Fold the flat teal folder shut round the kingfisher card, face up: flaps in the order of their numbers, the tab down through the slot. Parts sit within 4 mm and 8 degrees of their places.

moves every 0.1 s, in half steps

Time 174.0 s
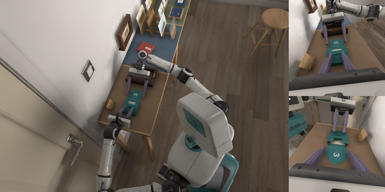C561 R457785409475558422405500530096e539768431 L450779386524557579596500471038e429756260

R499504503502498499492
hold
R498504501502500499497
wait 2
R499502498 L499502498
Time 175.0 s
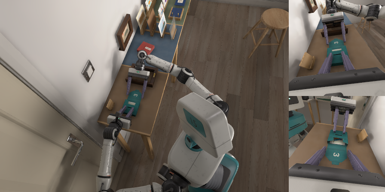C561 R457785408476559423404500530090e539768431 L450779385524557578596500471038e429756259

R496492495527500492500 L499504498
R499488496533500490500
R499488496533500490500
R498490494533500490500
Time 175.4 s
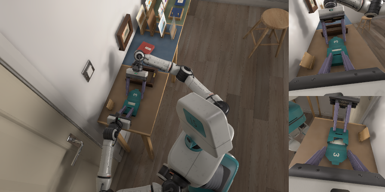C561 R456783407481577439404500530090e536760431 L449779385524557578596500471038e429757259

R498490494533500490500
R497490492533500490500e485456488
R497488492533500490500e484446486
R497490492533500490500e483446483
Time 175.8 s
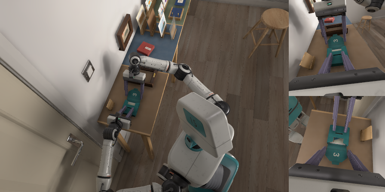C561 R456781405488591460405500530090e533750428 L449779385524557578596500471038e429756259

R497490492533500490500e484446478
R497490491533500490500e480446473
R497490491531500491500e481446471
R497492491531500491500e480450467
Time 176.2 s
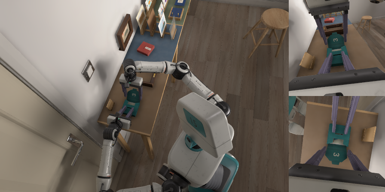C561 R455779403495599484405500530090e528738422 L449779385524557579596500471038e429756259

R497494491529500492500e481452464
R498496494519500495500e485472476 L500506500
hold
hold
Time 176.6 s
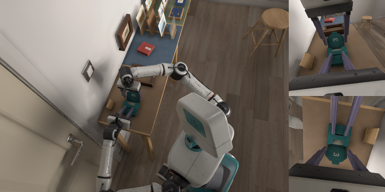C561 R455778402500600499405500530090e525732417 L449779385524557579596500471038e429756259

hold
hold
R498496494514500497500e489480481
R497496491523500494500e483466464
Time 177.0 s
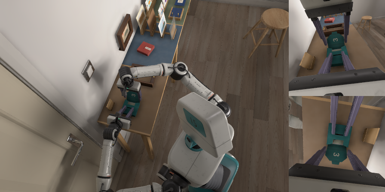C561 R455778402501600503405500530090e525731416 L450779385524557579596500471038e429756259

R499498496504500499500e498482490
R503502508479500507500
R504506516466500512500
R502506512464500511500
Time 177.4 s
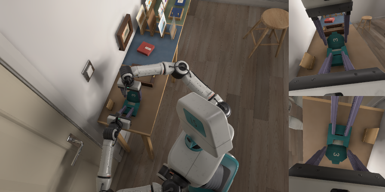C561 R455778402498600494405500530090e528731419 L450779385524557579596500471038e429757259

R502506510465500510500
R502506510465500510500
R502506510465500510500
R503508509467500510512
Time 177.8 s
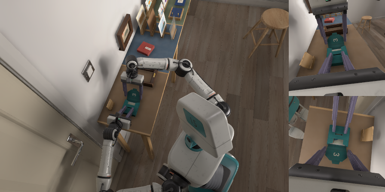C561 R456779405490594468405500530090e534739427 L450779385524557579596500471038e429757259

R502506506481500505500
hold
hold
hold
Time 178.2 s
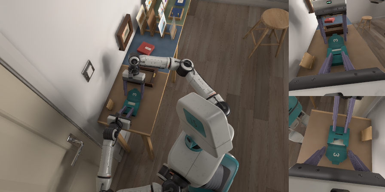C561 R456780405487591459404500530102e536742429 L449779385524557579596500471038e429757259

hold
R500496500500502500496
R500476500498514494500
R501456502496528489485
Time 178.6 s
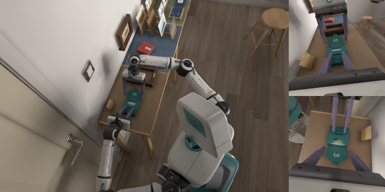C561 R456778405487591459406502534098e536741428 L449779385524557578596500471038e429757259

R501460508496534484500
R503478514496534484487
R504488518495534485500
R507492521495534485486
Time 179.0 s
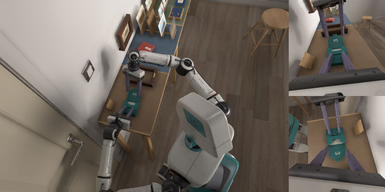C561 R457772408487591460419514557074e535737427 L449779385524557578596500471038e429757259

R507496521496532484500
R506498521497532486486
R506500521497534486500
R506500523496534484486
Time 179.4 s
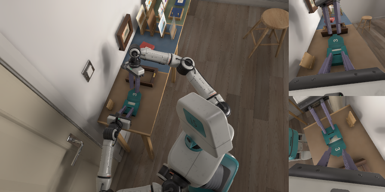C561 R458771413487591460438524575046e536736427 L449779385524557578596500471038e429757259

R506502521495534485500
R505504519495532487488
R506504521497532486500
R505502519496534484490
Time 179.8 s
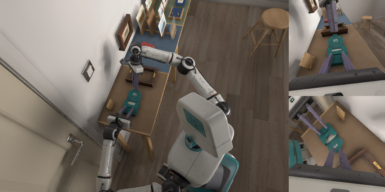C561 R460771417487591460462532587020e537735427 L450779385524557578596500471038e429757259

R506504517496534484500
R506506517496534484490
R504506516496534484500
R502506512497532486500
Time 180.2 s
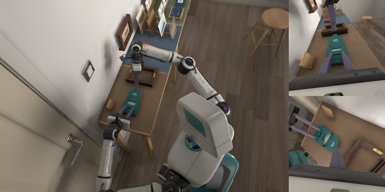C561 R461772421488591461490538592000e537735428 L450779385524557578596500471038e429757259

R501510508497532486500
R502514506495534485500
R501516502495534485500
R500516500497530486500
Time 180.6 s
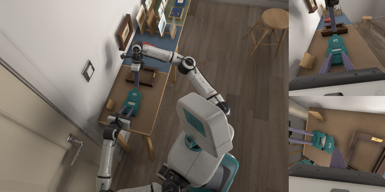C561 R461775422488591461518541589000e538736428 L450779385524557578596500471038e429757259

R500510500499518492500
R500504500499506498500
hold
hold
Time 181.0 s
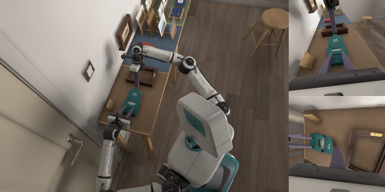C561 R461776422488591461527541587000e539736429 L450779385524557578596500471038e429757259

R497512499500500500500 L501504504
R497524497 L501504508
R499518498 L502504510
L503504509
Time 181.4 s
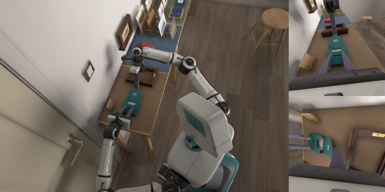C561 R461780422488591461527541587000e539738430 L450779386524557578596500471038e429756260

R500500500
hold
hold
hold
